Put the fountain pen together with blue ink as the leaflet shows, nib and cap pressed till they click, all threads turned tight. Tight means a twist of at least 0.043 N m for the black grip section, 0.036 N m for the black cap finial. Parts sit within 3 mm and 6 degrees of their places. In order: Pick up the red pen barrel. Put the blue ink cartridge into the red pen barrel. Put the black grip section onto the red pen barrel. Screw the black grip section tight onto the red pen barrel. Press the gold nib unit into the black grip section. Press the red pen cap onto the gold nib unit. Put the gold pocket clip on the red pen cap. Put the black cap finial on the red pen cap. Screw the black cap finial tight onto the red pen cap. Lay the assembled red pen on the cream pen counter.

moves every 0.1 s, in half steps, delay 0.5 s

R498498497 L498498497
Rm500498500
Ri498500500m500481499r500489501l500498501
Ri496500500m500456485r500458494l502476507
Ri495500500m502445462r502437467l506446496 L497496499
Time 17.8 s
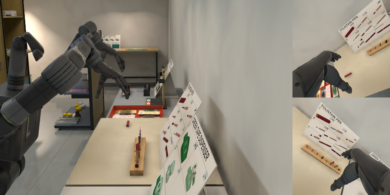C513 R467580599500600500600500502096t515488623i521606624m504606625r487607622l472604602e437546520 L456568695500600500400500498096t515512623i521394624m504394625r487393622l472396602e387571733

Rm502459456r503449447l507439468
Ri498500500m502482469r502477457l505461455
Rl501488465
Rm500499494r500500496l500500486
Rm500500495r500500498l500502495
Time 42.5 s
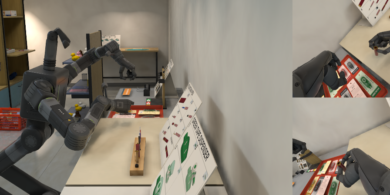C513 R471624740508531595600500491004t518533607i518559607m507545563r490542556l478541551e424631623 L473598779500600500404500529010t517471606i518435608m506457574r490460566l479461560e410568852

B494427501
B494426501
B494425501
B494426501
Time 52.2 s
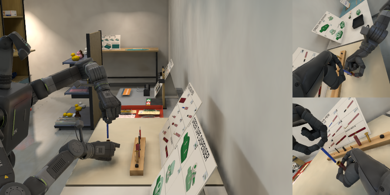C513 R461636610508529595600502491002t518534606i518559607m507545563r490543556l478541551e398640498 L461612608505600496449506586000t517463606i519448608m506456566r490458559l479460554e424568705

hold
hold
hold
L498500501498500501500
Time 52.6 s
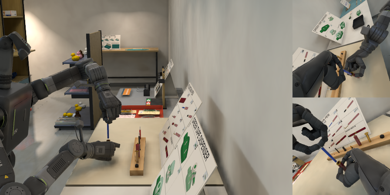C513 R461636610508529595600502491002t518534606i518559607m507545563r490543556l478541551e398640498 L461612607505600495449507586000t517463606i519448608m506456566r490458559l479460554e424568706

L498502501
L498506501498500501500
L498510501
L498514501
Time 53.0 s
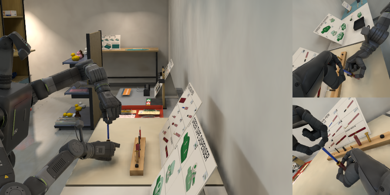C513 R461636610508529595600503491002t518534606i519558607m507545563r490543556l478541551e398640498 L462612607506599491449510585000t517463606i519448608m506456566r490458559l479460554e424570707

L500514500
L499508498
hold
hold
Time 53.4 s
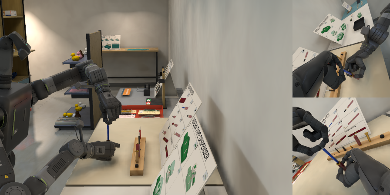C513 R461636611508529595600503491002t518534606i519558607m507545563r490543556l478541551e398640498 L461613607505599491449511585000t517463606i519448608m506456566r490458559l479460554e424571708

L498498501
hold
hold
L498498501
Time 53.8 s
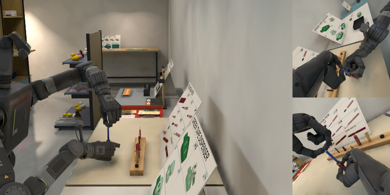C513 R461636611508529595600503491002t518534606i519558607m507545563r490543556l478541551e398640498 L462616607505599490449511585000t517463606i519448608m506456566r490458559l479460554e424572708

L498500501
L498504501
L498506501
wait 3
L497522499
L497544499
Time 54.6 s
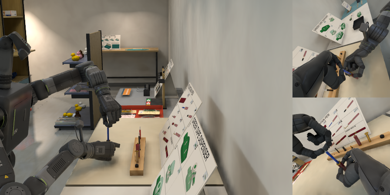C513 R461636610508529595600503491002t518534606i519558607m507545563r490543556l478541551e398640498 L461616607505599490449511585000t517463606i519448608m506456566r490458559l479460554e424572708

L497556499
L499550498e506520499
L499538498e505514497
L497526499e503510498
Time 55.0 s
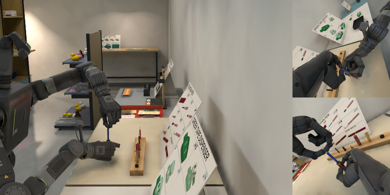C513 R461636610508529595600503491002t518534606i519558607m507545563r490543556l478541551e398640498 L461617608505599490449511585000t517463606i519448608m506456566r490458559l479460554e424572708

L498510501e500502500
hold
hold
hold
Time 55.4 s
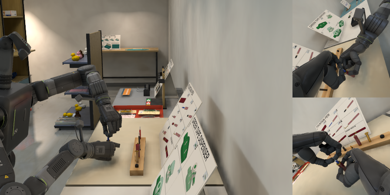C513 R461636611508529595600503491002t518534606i519558607m507545563r490543556l478541551e399640498 L461628607505599491449511585000t517463606i519448608m506456566r490458559l479460554e425577708

Lt501498499i500502499
Lt500499500i500501500
Lt500501500i500499500
Lt500501500i500499500
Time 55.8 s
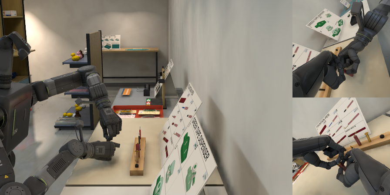C513 R461636610508529595600503491002t518534606i519558607m507545563r490543556l478541551e398640498 L461630607505599490449511585000t517463606i519448608m506456566r490458559l479460554e426578708

Lt500502500i500498500
Lt500503500i500497499
Lt500506500i499493500m500500501r500500501l500500501
Li499492500m500500504r500502503l500500502
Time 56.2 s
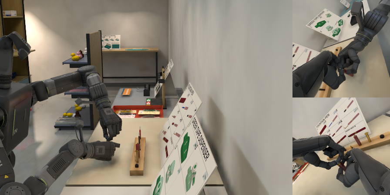C513 R461636610508529595600503491002t518534606i519558607m507545563r490543556l478541551e398640498 L461630607505599490449511585000t518463606i519448608m506456566r490458559l479460554e426578708

Lt500502500m500500506r500502503
Lm500500506r500502503l500500502
L500496500t500501501i499496500r500500502
L507484503503494501500t500504500i499495499m500500502r500500502l500500502
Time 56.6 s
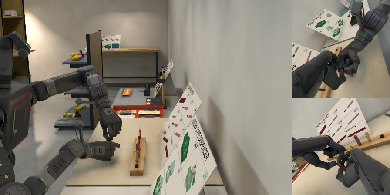C513 R461636610508529595600503491002t518534606i519558607m507545563r490543556l478541551e398640498 L461630607505599490449511585000t517465606i519446608m506456566r490458559l479460554e426578708

L519472507504488502500r500500502
L546472514505482504500i500498500m500500501
L573482519506478506500r500499502l501501502
L591496522508474505500
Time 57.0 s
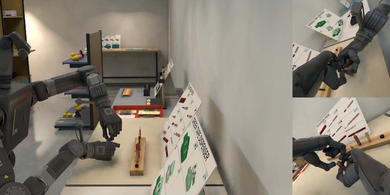C513 R461636610508529595600503491002t518534606i519558607m507545563r490543556l478541551e398640498 L461630607505599490449511585007t517469606i518438608m506457572r491461563l478460556e426578708

L591506522508474505500
L577516519507480503500e519504470
L564526517504484502500e517506473
L553534514504488502500
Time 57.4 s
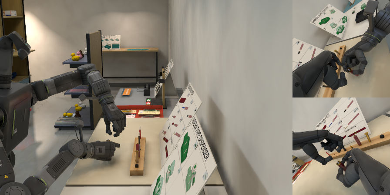C513 R461636610508529595600502491002t518534606i519558607m507545563r490543556l478541551e398640498 L466626609504600493443508582013t517473606i517433607m506457574r491461565l478460558e426575707

L542536512503490501500
L523524507
L509508504
L500498500
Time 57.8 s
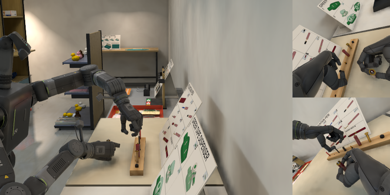C513 R461636610508529595600503491002t518534606i519558607m507545563r490543556l478541551e398640498 L483627613501600498430502571014t518473606i518433608m506457574r491460566l479461560e429576701

hold
hold
L497512499500498500500
L497526499
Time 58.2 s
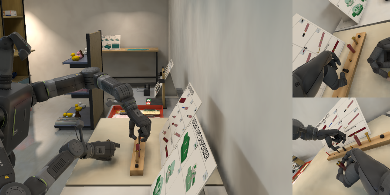C513 R461636610508529595600503491002t518534606i519558607m507545563r490543556l478541551e399640498 L492634616499600500425500567014t518473606i518433608m506457574r491460566l479461560e432579698

L498534501
L500530500
L498522501
L498516501
L498506501
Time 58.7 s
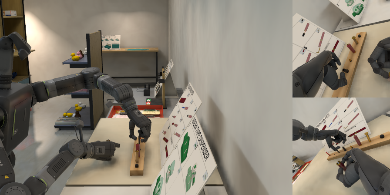C513 R461636610508529595600503491002t518534606i519558607m507545563r490543556l478541551e399640498 L492636616500600500425500566014t518473606i518433608m506457574r491460566l479461560e432579698

hold
hold
Lt500498500i500503500
Lt500495500i500505500
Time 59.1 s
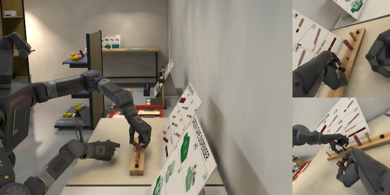C513 R461636610508529595600503491002t518534606i519558607m507545563r490543556l478541551e399640498 L492641616500600500425500566014t518473606i518433608m506457574r491460566l479461560e432582698

Li500505500
Li501505500
Ri505479483 Lt500498500i501505500
Li501505500
Lt500498500i500505500
Lt500497500i500505500
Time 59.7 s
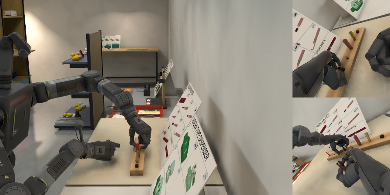C513 R461636610508529595600503491002t518534606i519558607m507545563r490543556l478541551e399640498 L492642616500600500425500566011t518471606i518436608m506457574r491460566l479461560e432583698

Lt500500499i500501499
Lt501497498i501504497m500500499r499500498l500500499
Lt501494497i502506496m500500497r499500497l500500497
Lt501493497i501507496
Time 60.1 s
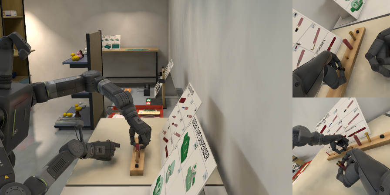C513 R461636610508529595600503491002t518534606i519558607m507545563r490543556l478541551e399640498 L492642616500600500425500566004t518468606i519442608m506457574r491460566l479461560e432583698

Lt500493497i501508496m500500497r500500497l501500497
Lm500500497r500500497
Lt500496498i501506497m500500497l501499498
Lt501498499i501504498m500500497r500500497l500500498
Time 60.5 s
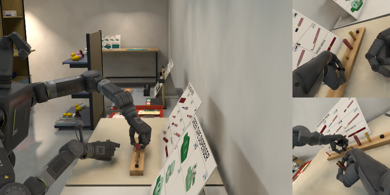C513 R461636610508529595600503491002t518534606i519558607m507545563r490543556l478541551e399640498 L492642616500600500425500566002t517467606i519443608m507457574r490460566l479461559e433583698

Lm500500497l500500498
Lm500500497r500499498l500499498
L498494501t500498499m500499498
L498484501
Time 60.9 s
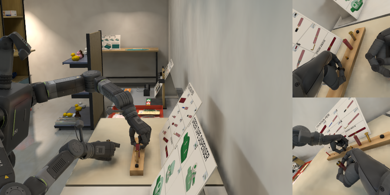C513 R461636610508529595600503491002t518534606i519558607m507545563r490543556l478541551e399640498 L492642615500600500425500566001t517466606i518443608m507456570r490460562l479461556e433583698

L494472499r500499499
L486460497500504500500e496474500
L475448494500508500500t500497499i501505498r500499499
L464434491500512500500m500500499
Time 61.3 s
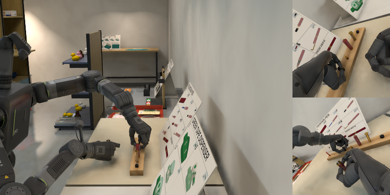C513 R461636610508529595600503491002t518534606i519558607m507545563r490543556l478541551e399640498 L492642616500600500425500566001t518466606i519443608m507456567r490460560l479460554e433583698

L450432488500516500500r500499499l500499499
L437436485500520500500i500505497
L423456481500524500500t500496498m500500499r500499498
L413478476500524500500i501506497l500500499e488486515
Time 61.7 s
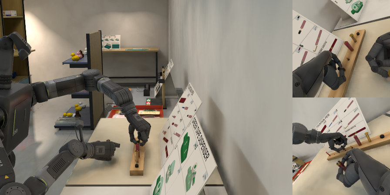C513 R461636610508529595600503491002t518534606i519558607m507545563r490543556l478541551e399640498 L492639615500600500425500566001t518466606i519443608m507455565r490459559l479459553e432580698

L410496475501524502500t501495497e492492510
L414504478501522502500t501494497i501507496m500500499e494494509
L434504484501516502500i501508495e496496505
L465502493
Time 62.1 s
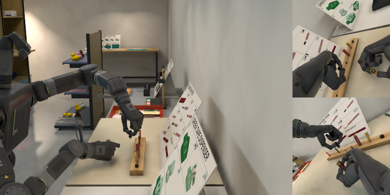C513 R461636610508529595600503491002t518534606i519558607m507545563r490543556l478541551e398640498 L482625613500600500433500574001t517466606i519444608m507455564r490458557l478458552e429574701

L492498498498502501500t501493497
Lt501496498i501506497
Lt501498499i501504498
Lm500500501r499500501l501500501
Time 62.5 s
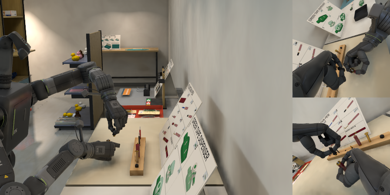C513 R461636610508529595600502491002t518534606i519558607m507545563r490543556l478541551e398640498 L465623608501600500445500584001t517466606i519444608m507455563r490457556l478458551e427572703

hold
L500500500m500500502
L500504500
L499510498
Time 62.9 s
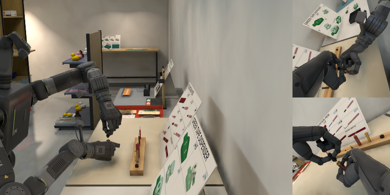C513 R461636610508529595600503491002t518534606i519558607m507545563r490543556l478541551e398640498 L461624607500600500448500586001t517466606i518444608m507455563r490457556l478458551e427572704

L497512499t500497498i501505497
L497512499
L498508501m500500499
L498508501
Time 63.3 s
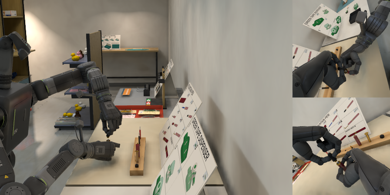C513 R461636610508529595600503491002t518534606i519558607m507545563r490543556l478541551e398640498 L461624607500600500448500586002t518466606i519444608m507455564r490457557l479458552e427572704

Lr500500499l500500499
Rt500519492i505479482 Lm500500499
Lt500496498i501506497
Lt500495498i501507496
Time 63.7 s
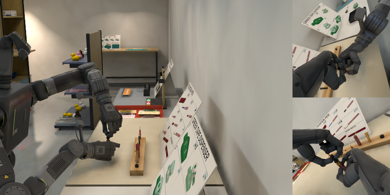C513 R461636610508529595600503491002t518534606i519558607m507545563r490543556l478541551e398640498 L461626607500600500448500586001t518466606i519444608m507455565r489457557l479458552e427573704

Lt500494497
L500500500500518500500t500493497i501508495
L499500498500550500500
L499500498500574500500t501493497e520572490
L499502498500592500500e528592476
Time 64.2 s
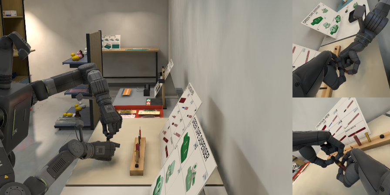C513 R461636610508529595600503491002t517534606i519558607m507545563r490543556l478541551e398640498 L461627607500600500448500586001t518466606i519444608m507455563r490457556l478458551e427574704

L499502498500604500500
L496502498498614501500
R497506499 L496502498498616501500
L494502499500616500500e535508404
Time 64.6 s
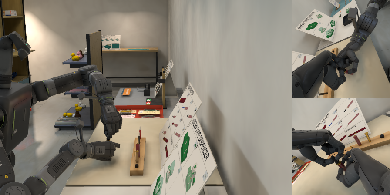C513 R461636610508529595600503491002t517534607i519558607m507545563r490543556l478541551e399640498 L461627607500600500461500592001t517466606i519444608m507455563r490457556l478458551e428576704

L494502499500618500500e531488394
Rt502520490i505480484 L496502500500618500500
L496502500501616502500t500494497i501508496e516468392
L497500499503588501500t500497499i501504499e506462419
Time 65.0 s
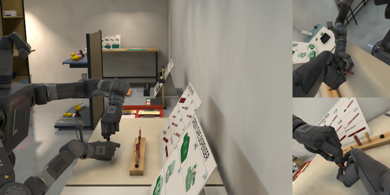C513 R461636610508529595600503491002t517534607i519558606m507545563r490543556l478541551e399640498 L461627607500600500536500593001t518466606i519444608m507455563r490457556l478458551e434591696

L497498499502550499500t500501500i500500501
L498498501500520500500i500499500
L499498503500510500500t500502500i500498499e500488488
L501496502t500503500i500497499e498482492
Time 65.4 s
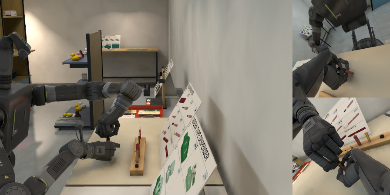C513 R461636610508529595600503491003t517533607i519558606m507545563r490543556l478541551e399640498 L460627607500600499592501540001t518466606i519444608m507455563r490457556l478458551e440591677

L500494500500498500500t500505502i499496500e498480497
L500494500500464500500t500503500e496490528
L501498502502422499500t500500499i499497500m500500502r500501501l500501501
L502498503502392499500t500498499i500498500m500501506r500501504l500500503
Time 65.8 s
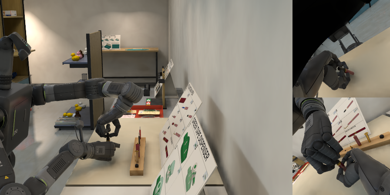C513 R461636610508529595600502491003t517533607i519558606m507545563r490543556l478541551e399640498 L460627607499600499600501508003t518467606i518443608m507455563r490457556l478458551e441586666

L500498504500384500500m500502507l500501503
L500498504498380501500i500499500m500501507r500501507l501502506e470494612
L500498504497380499500m500500505
L500496504499384498500r500501505l500500503e458464592
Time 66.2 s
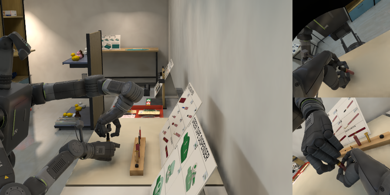C513 R461636610508529595600503491003t517533607i519558606m507545563r490543556l478541551e398640498 L460627606499600500599501514009t518471607i518439608m507455563r490457556l478458551e441583667

L499496503499388498500r500500502l500500502
L499496503497398499500m499500501e459434548
L499498503497406499500
L499496503499416498500
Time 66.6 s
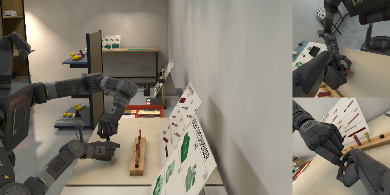C513 R461636610508529595600503491003t517533607i519558606m507545563r490543556l478541551e398640498 L461627607499600501554499584008t518469606i518437608m507457571r490459562l478461556e437583687

L498496501500420500500
L496498500500422500500
L497498502500422500500e498470478
L497498502500414500500e518508475
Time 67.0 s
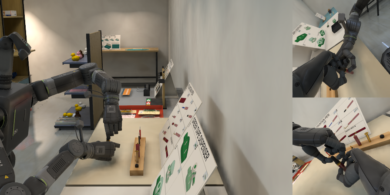C513 R461636610508529595600502491003t517533607i519558606m507545563r490543556l478541551e399640498 L461627607499600501491499600008t518469606i518436608m507457573r490460566l478461559e429574701

L498498501500400500500
L498498501502390499500
L496496500502384499500
L496498500502382499500
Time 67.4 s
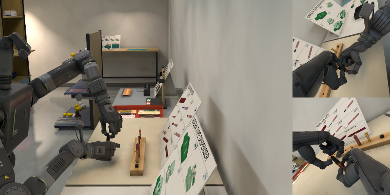C513 R461636610508529595600502491003t517533607i519558606m507545563r490543556l478541551e399640498 L461627608499600501434499575008t518469606i518436608m506457574r490459566l478461559e424559700

L496498500502380499500e519482385
L496498500503380501500
L494498499503382501500e505490389
L493500500501382502500
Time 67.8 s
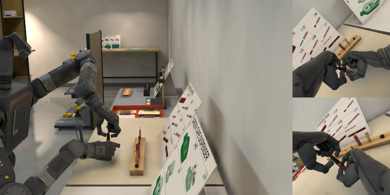C513 R461636611508529595600503491003t517533607i519558606m507545563r490543556l478541551e399640498 L461627608499600500403499526008t518469606i518436608m506457574r490459566l478461559e427557691

Rt502521489i505480485 L494498499501384502500e504512418
L494500499501386502500e518544437
L496498498501390502500
L497500499501408502500e505524466
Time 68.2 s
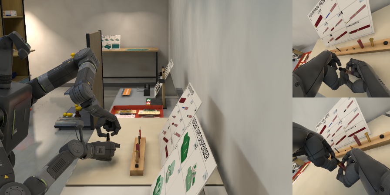C513 R461636610508529595600503491003t517533607i519558606m507545563r490543556l478541551e398640498 L461626608500600499414500448008t518469606i518436608m506457574r490459566l478461559e431554670

L498498501500446500500
hold
hold
hold
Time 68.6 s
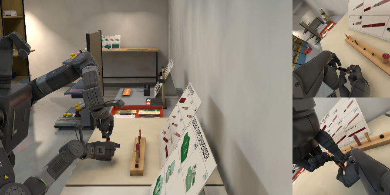C513 R461636610508529595600503491003t517534607i519558606m507545563r490543556l478541551e399640498 L460627608500600500488500401008t518469606i518436608m506457574r490459566l478461559e433557654

hold
hold
hold
hold
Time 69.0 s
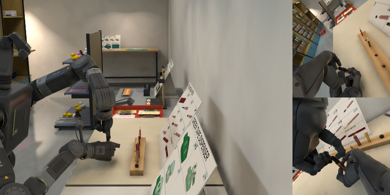C513 R461636610508529595600502491003t517534606i519558606m507545563r490543556l478541551e399640498 L460627607499600500521500402008t518469606i518436608m506457574r490459566l478461559e433560649

L498500504
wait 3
L500498500502496499500t500496500i501505500e495494489
L500498500502494499500t500495500e492488484
Li500505500e494492487
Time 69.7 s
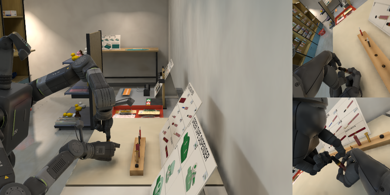C513 R461636610508529595600502491003t517534606i519558606m507545563r490543556l478541551e399640498 L460627608499600500520500402008t518469606i518436608m506457574r490459566l478461559e433560650

L498498501500502500500t499500500i500505500
L498498501500506500500t500503500i500505500e508514505
L498496501500510500500t500501500i500502499l501500500e506510510
L498500501500514500500t501496498i501503497m500499498r500500498l501500499e508514509
Ri504481486 L499498503500524500500t501493496i502506495m501500497r500500497l501500497e508514514
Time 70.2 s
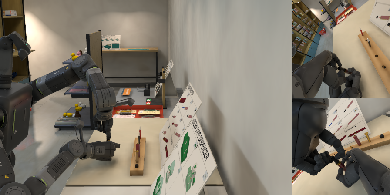C513 R461636610508529595600503491003t517534606i519558606m507545563r490543556l478541551e398640498 L460627608500600501522501402005t518467606i518439608m506457574r490459566l478461559e433558648

L499500503498558501500
R499506503499500503500 L502498503498592501500t500495498i501507497m500500497r500500497l501500497e487462532
L500498504500614500500t500496499i500505498m500500497r500500497e473436540
L499498506500620500500t500495499i500506498m500500497l501499498
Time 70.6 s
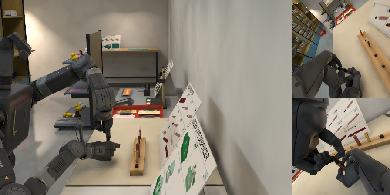C513 R461636610508529595600503491003t517534606i519558606m507545563r490543556l478541551e399640498 L460627607500600501519501402003t518468606i518443609m506457574r490459566l478461559e433560649

L500498504501620502500t501494498i501507497m500500497r500500497l500500498
L502498503499620503500t501493497i501507496m500500497l500500498
L502500503498620501500m500500497r500499497l500500498
L501500502498618501500t501492496i502508496m500500497l500499498
